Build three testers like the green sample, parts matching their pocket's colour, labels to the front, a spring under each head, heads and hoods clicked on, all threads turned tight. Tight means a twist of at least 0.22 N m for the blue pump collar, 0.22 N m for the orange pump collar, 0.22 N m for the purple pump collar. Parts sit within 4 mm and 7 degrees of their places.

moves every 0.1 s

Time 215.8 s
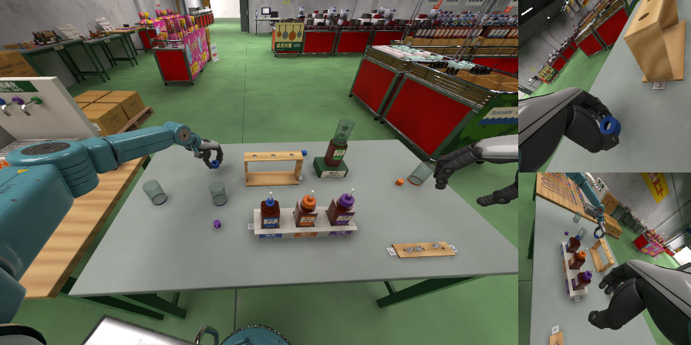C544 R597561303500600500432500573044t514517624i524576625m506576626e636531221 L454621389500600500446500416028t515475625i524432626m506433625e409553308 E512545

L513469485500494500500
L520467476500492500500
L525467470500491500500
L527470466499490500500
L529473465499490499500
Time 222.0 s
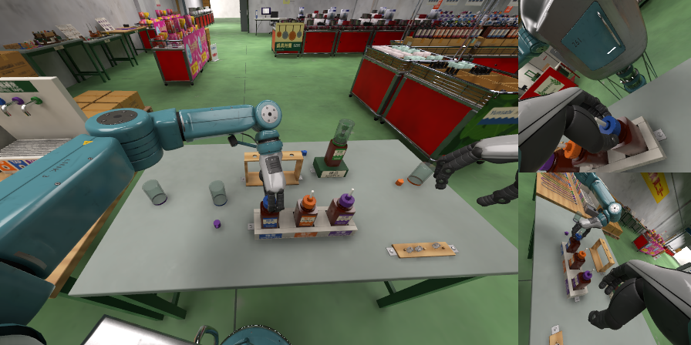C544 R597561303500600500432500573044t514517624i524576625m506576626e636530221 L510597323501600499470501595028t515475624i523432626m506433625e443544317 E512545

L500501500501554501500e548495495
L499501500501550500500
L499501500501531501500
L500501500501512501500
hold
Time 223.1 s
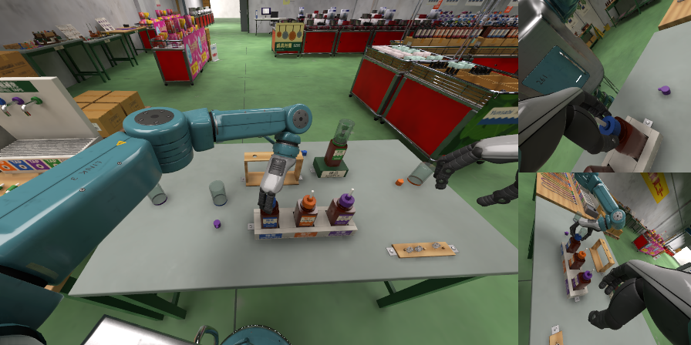C544 R597561303500600500432500573044t514517624i524576625m506576626e636530221 L510598323500600500533500595032t514477624i524430626m506432625e459543316 E512545

L500500500500460500500t500502500i500497500m500497500
L499500500500451500500t501505500i500495500m500494500
L500500500500449500500t501504500e452501502
L500499500500449500500t501502500i500498500
L500499500500449499500e450495496
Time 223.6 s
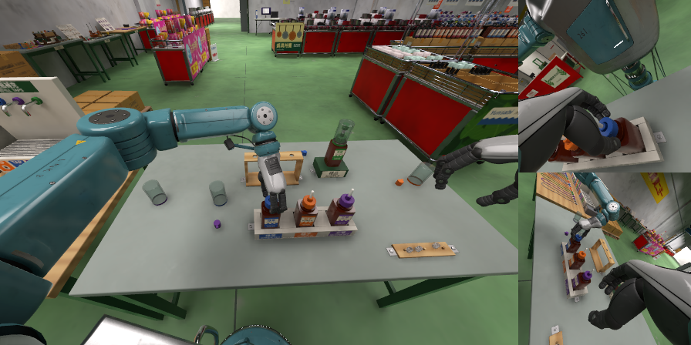C544 R597561303500600500432500573044t514517624i524576625m506576626e636530221 L509598323499600501450499587041t515482624i523425626m506425625e437543317 E512545

L500500500500450499500
L500499500500454499500
L500499500500462499500e472487493
L500499500499469499500
L500500500499472500500
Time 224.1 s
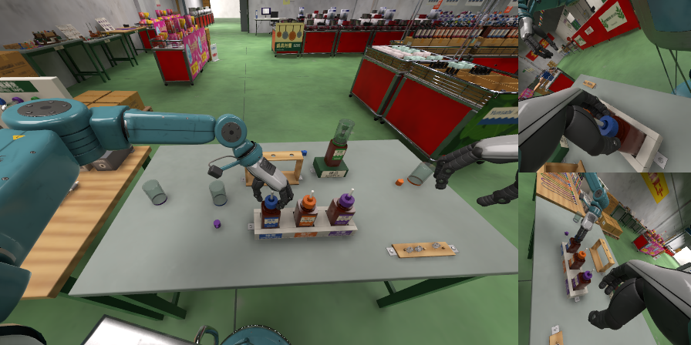C544 R597561303500600500432500573044t514517624i524576625m506576626e636530221 L509598323500600500404500527041t515481624i523425626m506425625e419538314 E512545

L500500500500473500500
L500500500500473500500
L500500500500473500500e496481497
L500500499500473500500
L500500499500473500500
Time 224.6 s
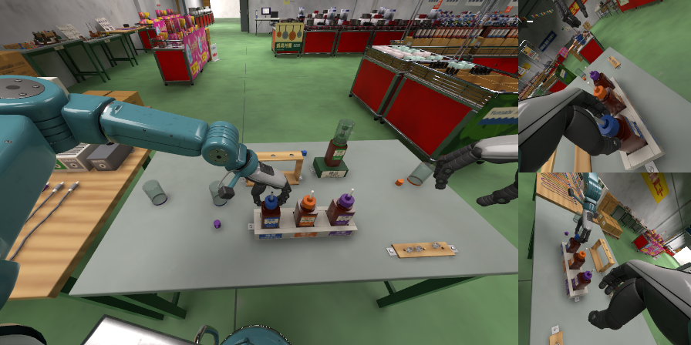C544 R597561303500600500432500573044t514517624i524576625m506576626e636530221 L509598323499600500403499477041t515481624i523425626m506425625e417529312 E512545

L500500500500472500500
L500500501500472499500
L501500501500473499500
L501499501500472500500
L500500500500470500500e519502506
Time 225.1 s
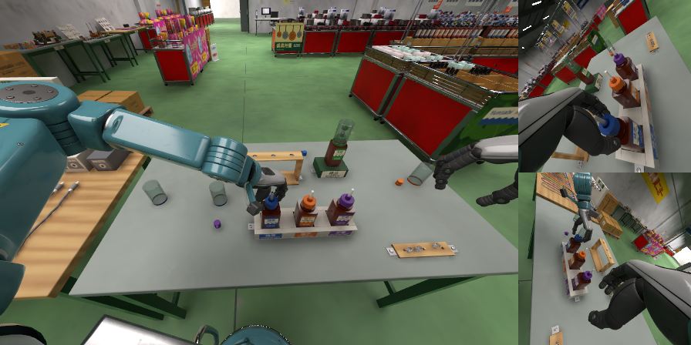C544 R597561303500600500432500573044t514517624i524576625m506576626e636530221 L510598323500600500427500432041t515481624i523425626m506425625e420532314 E512545

L500500500500466500500
L500500500500459500500
L501500500500456500500e541503507
L501500500500471500500
hold
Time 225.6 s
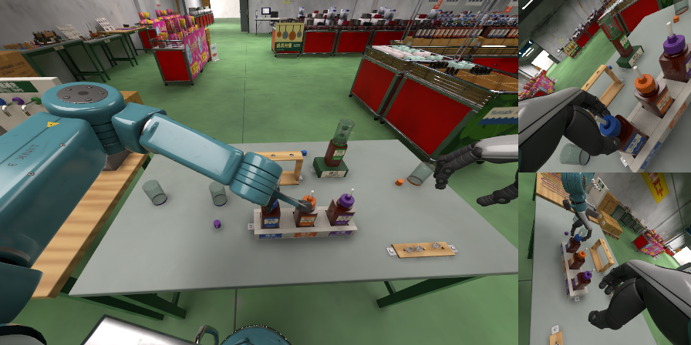C544 R597561303500600500432500573044t514517624i524576625m506576626e636530221 L510598323500600500483500401041t515481624i523425626m506425625e436534317 E512545

L499500500500498500500
L499500500t500496500i501503500m500502500
Lt500494500i501505500m500505500
Lt500494500i500505500
Lt500495500i500506500m500505500
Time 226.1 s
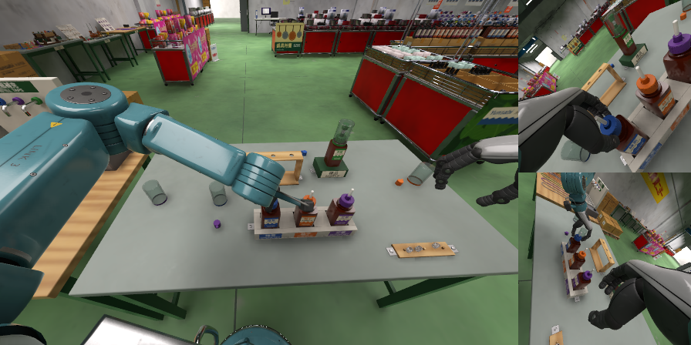C544 R597561303500600500432500573044t514517624i524576625m506576626e636530221 L510598323500600500485500401033t515477625i524429626m506429625e436534317 E512545

Lt500501500i500501500m500505500
Lt500501500m500505500
Lm500505500
Lt500494499i499504499m500500499
Lt501489498i499506499m500501499
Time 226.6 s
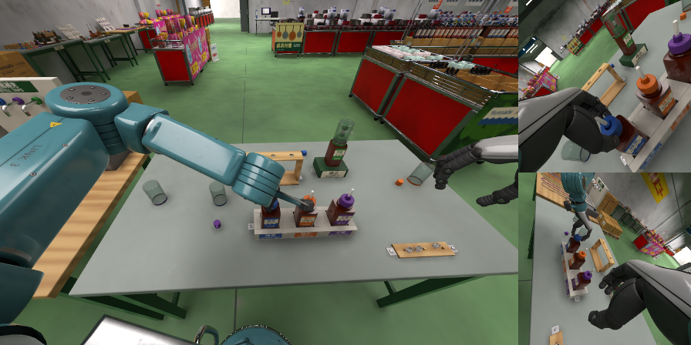C544 R597561303500600500432500573044t514517624i524576625m506576626e636530221 L510598323500600500485500401030t515477625i524431625m506433625e436534317 E512545

Lt501488498i499506499m500502499
L500500500500504500500t501488498i499507499m500504499
L500500500500521500500
L500500500500539500500i499508498
L499501500500542500500t501489497m500505498e465495492
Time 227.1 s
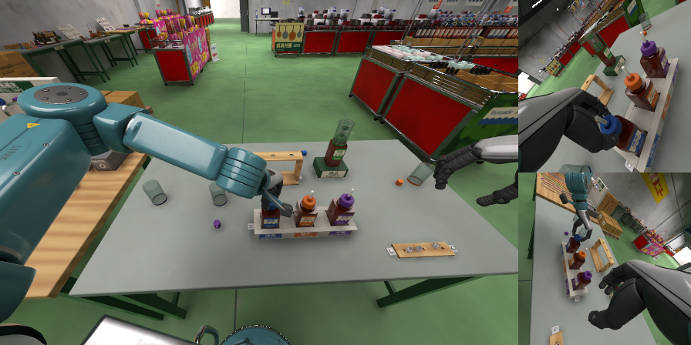C544 R597561303500600500432500573044t514517624i524576625m506576626e636530221 L510598323500600500449500414028t515475625i524430626m506433625e428533316 E512545

L499501500500536500500t501487497i499509498
L500500500500531500500t501486496i499509498m500506498
L500501499500529500500t500490498i499507499m500503499
L500501499500528500500
L500501500499527500500
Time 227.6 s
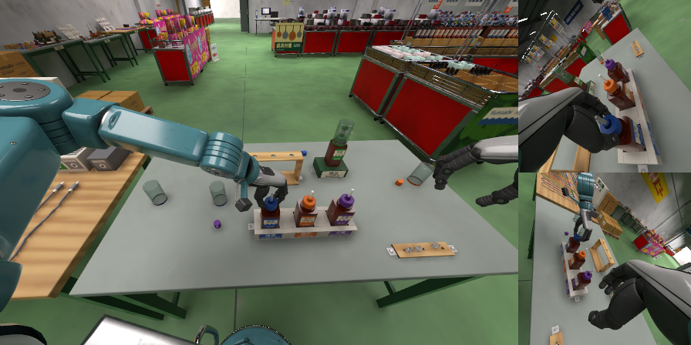C544 R597561303500600500432500573044t514517624i524576625m506576626e636531221 L510598323500600500411500454028t516475624i524430626m506434625e418531313 E512545

L500501500499527500500t500488497i499509498m500504499
L499501500500527500500t500486497m500505499
L499501501501528500500t500488497m500504499
L499501501500528501500t500487497m500505499
L500502500500528501500t500485496i499510497m500506498
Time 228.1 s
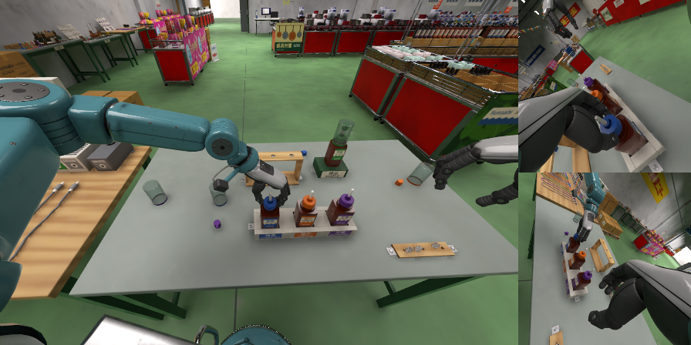C544 R597561303500600500432500573044t514517624i524576625m506576626e636530221 L510598323500600500400500503028t515475624i524431626m506434625e417531312 E512545

L500502499500528500500
L500501499500528500500e511514505
L500501499500529500500
L499501499500537501500
L499501499500545501500
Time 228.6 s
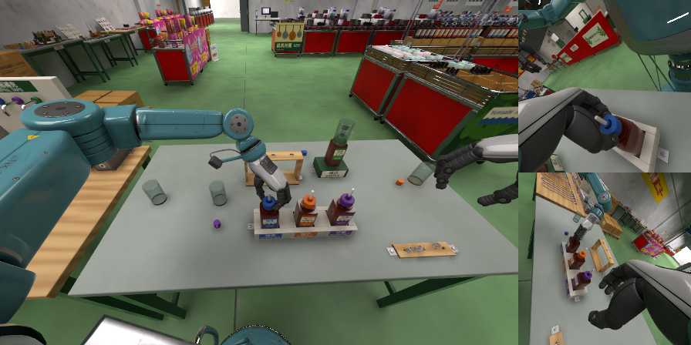C544 R597561303500600500432500573044t514517624i524576625m506576626e636530221 L509597323500600500419500559028t515475624i524431625m506434625e424539315 E512545

L500502499500549501500e543509507
L500502500500551500500
L500502500501552500500e551501502
L500501499501552501500
L499501499501552501500
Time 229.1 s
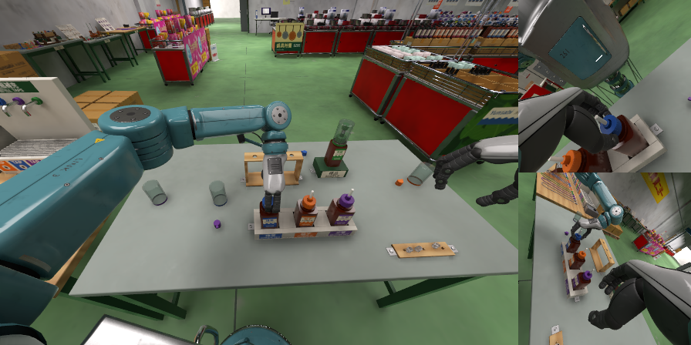C544 R597561303500600500432500573044t514517624i524576625m506576626e636530221 L510598323501600500500500600027t515475624i524431625m506434625e449542317 E512545

L499501500500548501500e541497494
L499501500501531502500
hold
Lt501488497i499508498m500504498
L499501501500500500500t501486496i499509498m500505498
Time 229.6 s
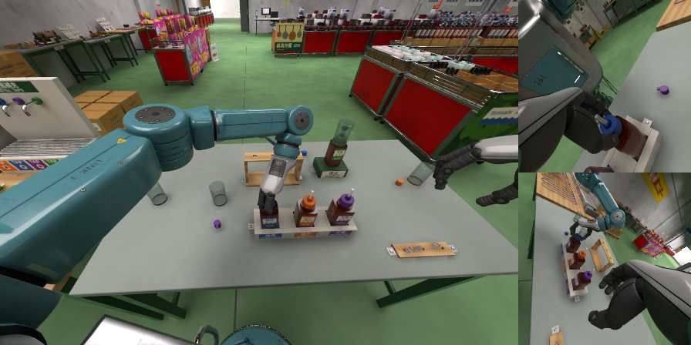C544 R597561303500600500432500573044t514517624i524576625m506576626e636530221 L510598323500600500536500593028t515475624i524431625m506434624e460541316 E512545

Lt501485496
hold
L500500500t501489498i499507499m500504499
Lt500496500i499502500m500501500
L500501500500499500500t500501500i500499500m500499500
L500501500500498500500t500501500m500499500
L500501500500495500500t500502500i500498500m500498500
L500501500500478500500t500502500i500498500m500497500
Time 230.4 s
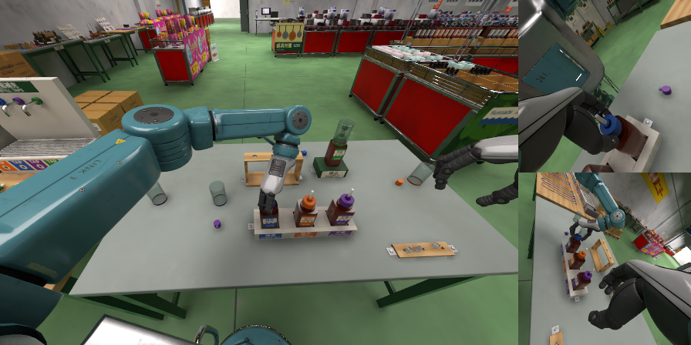C544 R597561303500600500432500573044t514517624i524576625m506576626e636530221 L510598323500600501529499596032t514478624i525429626m507432625e459542316 E512545

L500500500500460500500t500504500i500496500m500496500e468502506
L499500501500451500500
L499499500500449500500m500496500e453500503
L500499500499449499500
L500499500500449499500t501500500e451495496
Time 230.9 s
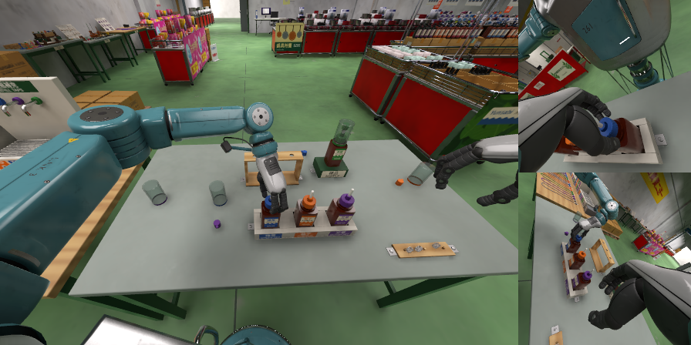C544 R597561303500600500432500573044t514517624i524576625m506576626e636530221 L509598323499600500442499582040t514481624i525425626m507426625e437542317 E512545

L500500500500450499500
L500499500500453499500i499500500e461486492
L500499499500461499500
L500499500500469499500
L500500500499472499500
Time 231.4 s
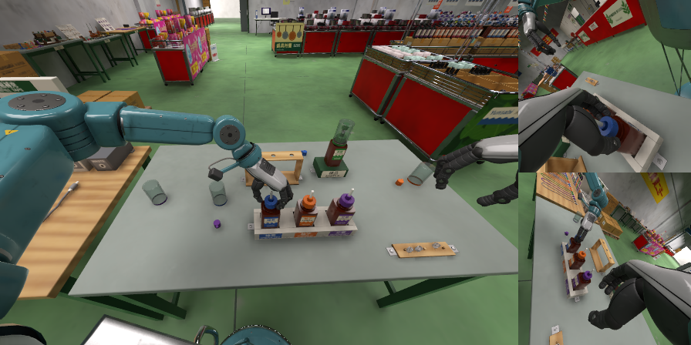C544 R597561303500600500432500573044t514517624i524576625m506576626e636530221 L509598323500600500402500521040t515481624i524425626m507426625e420535314 E512545

L500500500500473500500e493479496
L500500500500473500500
L501500499500473500500
L500500499499473500500
L500500500499473500500
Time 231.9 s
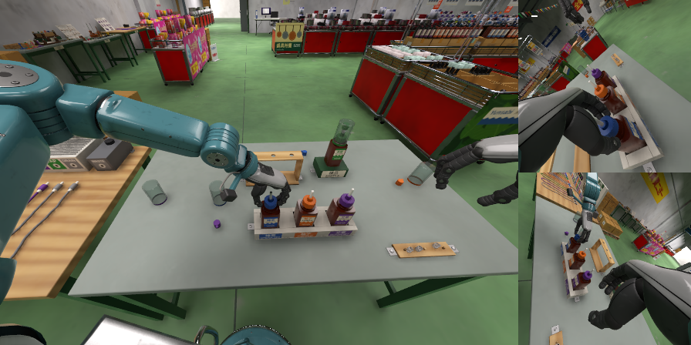C544 R597561303500600500432500573044t514517624i524576625m506576626e636530221 L509598323499600500404499472040t515481624i524425626m507426625e418526312 E512545

L500500500500473500500
L501500500500473500500
L501500501500472499500
L500500501500472499500e512505504
L500499500500470500500
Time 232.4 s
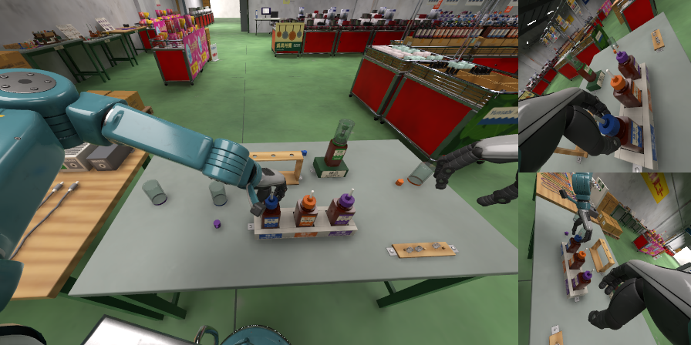C544 R597561303500600500432500573044t514517624i524576625m506576626e636530221 L509598323500600500431500428040t515481624i524425626m507426625e421528313 E512545

L500500500500466500500
L501501500500459500500e535504508
L500500500500456500500
L500499500501471500500m500499500
hold
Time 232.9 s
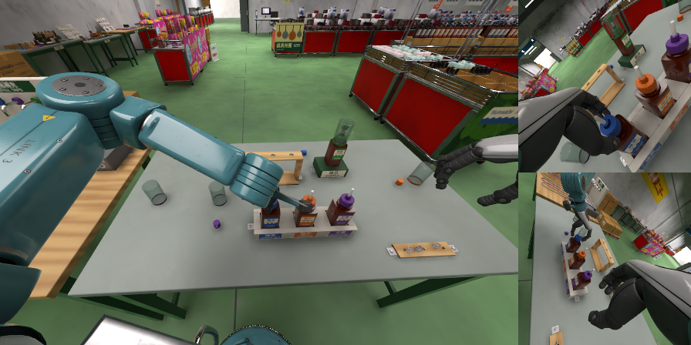C544 R597561303500600500432500573044t514517624i524576625m506576626e636530221 L509598323501600500484501401041t515481624i524425626m507426625e436530317 E512545

L499501500500498501500
Lt500497500i500504499m500502500
L501500500t500495500i500506499m500504500
Li500505500
Lt500496500i500504500m500504500
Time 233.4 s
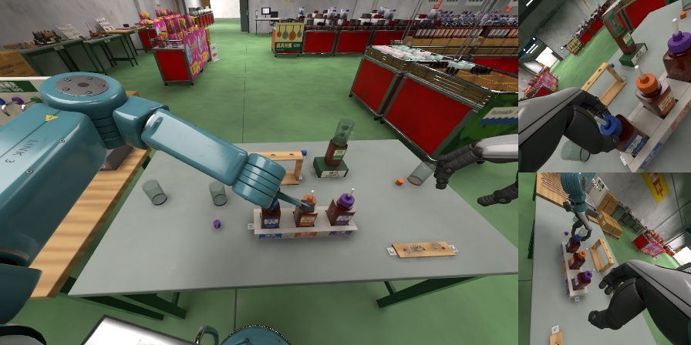C544 R597561303500600500432500573044t514517624i524576625m506576626e636530221 L510598323500600500485500401033t515477624i524430625m507429625e437530317 E512545

Lt500501500i500499500m500504500
Lm500504500
Lm500504500
Li500499500m500504500
Lm500504500
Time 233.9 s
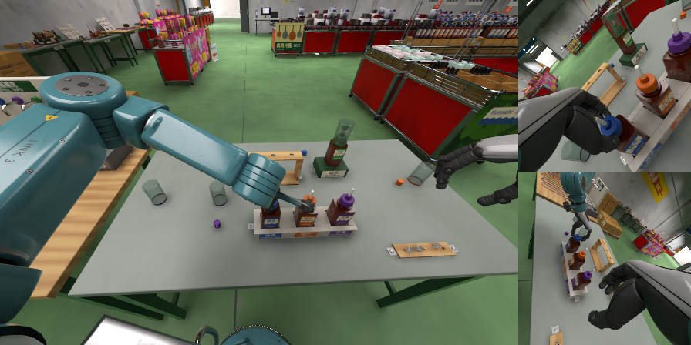C544 R597561303500600500432500573044t514517624i524576625m506576626e636530221 L510598323500600500485500401032t515479624i524428625m507434625e437530317 E512545

Lt500495500i500501500m500501500
Lt501492499i500503500m500501499
hold
L500500500500504500500t500493499i500504500m500505499
L500501500500521500500t500492498i499505499m499506498e478496498
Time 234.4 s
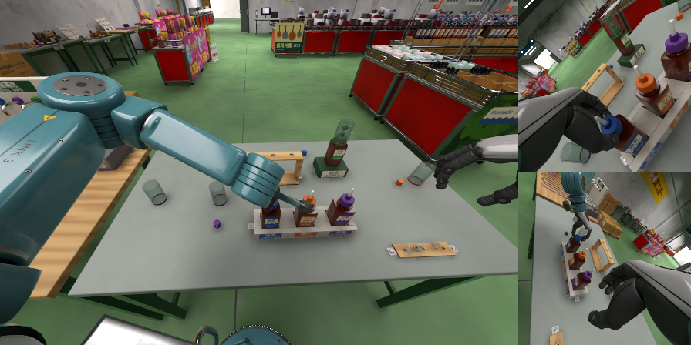C544 R597561303500600500432500573044t514517624i524576625m506576626e636530221 L510598323500600500483500401029t516476624i524430625m507433625e437530317 E512545

L500501500499539500500t500491498m499507498
L499500499500542500500t500489498i499505499
L499500500500536499500t500487497i500506499e472495492
L500500500500531500500t500485497i500507499m500507498
L500501500499529500500t500487497i500506499m500506498
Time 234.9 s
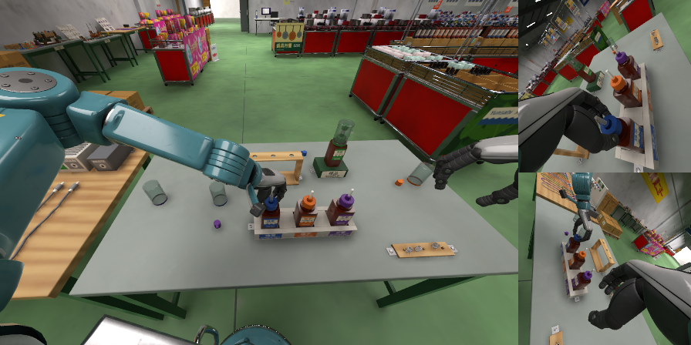C544 R597561303500600500432500573044t514517624i524576625m506576626e636530221 L510598323500600500422500437028t516475624i524430625m506435625e421528313 E512545

L500501499499528500500t500490498i499505499m500505498
L499501500500527500500m500506498
L499501500500527500500t500488497i499506499
L500501500500527500500t500486496i499507498m500507497
L500502500500527500500t500485496
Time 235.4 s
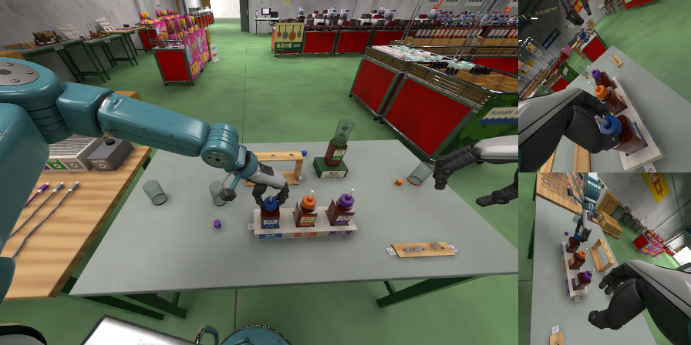C544 R597561303500600500432500573044t514517624i524576625m506576626e636530221 L510598323500600500402500483028t516475624i523430625m506435625e418525312 E512545

L500502500500528501500t499488497i500506499m500506498
L499501500500528501500t499490498i500505499
L499501500500528500500t499488497i500506499
L499501499500528500500t500487497i499507499m500507498
L500501499500530500500t500486496i499507498
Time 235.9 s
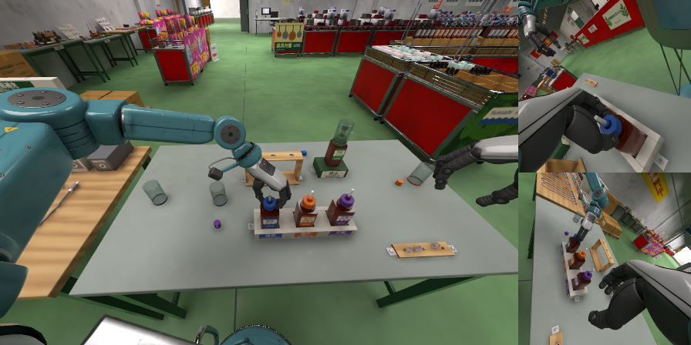C544 R597561303500600500432500573044t514517624i524576625m506576626e636530221 L510598323501600500404500528028t515475624i524430625m506434625e420534314 E512545

L500502499500537501500e523515507
L499502499500545501500
L499501499500550501500
L499501499500551501500e550507506
L500502500500552501500
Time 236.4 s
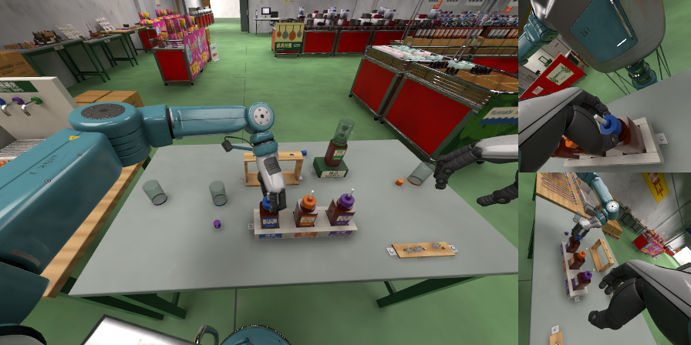C544 R597561303500600500432500573044t514517624i524576625m506576626e636530221 L510598323501600500463501593028t515475624i524431625m506434625e438541317 E512545

L500501500501552501500e551500499
L500501499501552501500
L499501500501548501500
L499501500500530501500e525497495
L499501500500511501500
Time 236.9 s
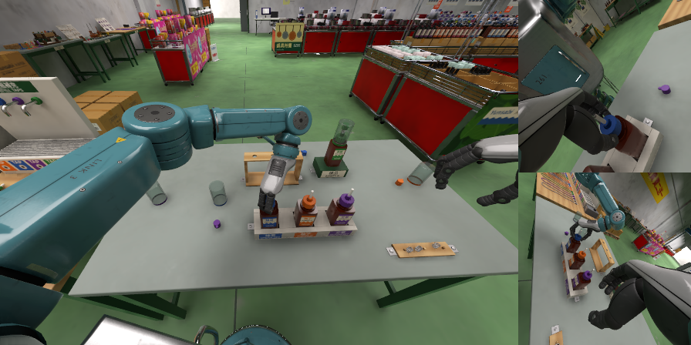C544 R597561303500600500432500573044t514517624i524576625m506576626e636531221 L510598323500600500536500593028t515475624i524431625m506434625e459541316 E512545

hold
Lt500491498i499505499m500506498
L500500500t500492499i500504500m500504499
Lt500497500i500501500m500502500
L500501500500499500500t501500500i500499500m500499500
L500501500500498500500t500501500m500499500
L500501500500495500500t500501500i500498500m500498500
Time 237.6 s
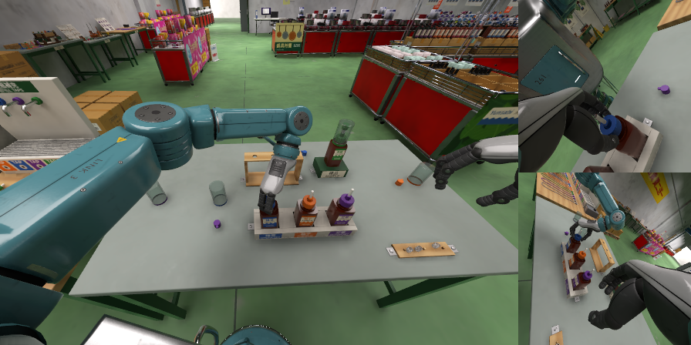C544 R597561303500600500432500573044t514517624i524576625m506576626e636530221 L510599323500600500535500594031t515477624i524429625m506433625e460541316 E512545

L500500500500478500500t500502500i500497500m500497500
L499500500500459500500t500503500i500496500m500496500e467502506
L499500501500451500500i500499500
L499500501500449500500e452499503
L500500500500449500500m500497500
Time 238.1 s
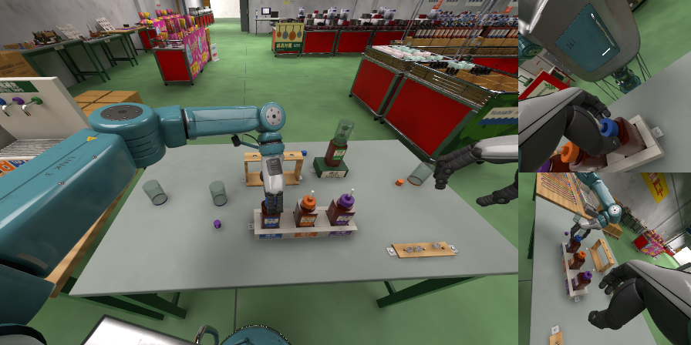C544 R597561303500600500432500573044t514517624i524576625m506576626e636530221 L509599323499600500467499594037t514480624i524427625m506429625e443541317 E512545

L500499500500449499500m500497500e451494496
L500499500500451499500
L500499499500454499500i500499500e462485492
L500500499499461499500
L500499500500468499500t501501500
